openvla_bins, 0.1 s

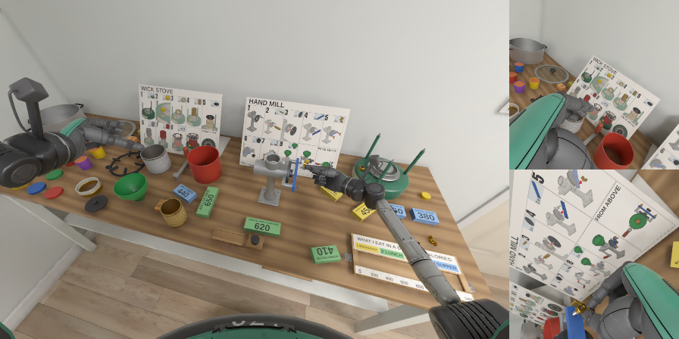R 191 -7 703, -95 -27 19, 24 -17 96, 0, tips 16 41 123, 17 55 124, 7 45 63, -10 43 56, -21 41 51. L -303 -80 472, 58 -2 82, 71 51 -49, 96, tips 15 12 123, 21 -106 124, 4 -106 125, -13 -107 122, -28 -104 102. Base. Head 0 46. Camera 649, 0 -70 -72

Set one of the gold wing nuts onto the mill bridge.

127 127 128 128 128 128 0 128 128 128 128 128 128 128 128 128 128 128 128 128 128 128 128 128 128 128 128 128 255 128 128 128 128 128 128 128 128 128 128 128 128 128 128 128 128 128 128 128 128
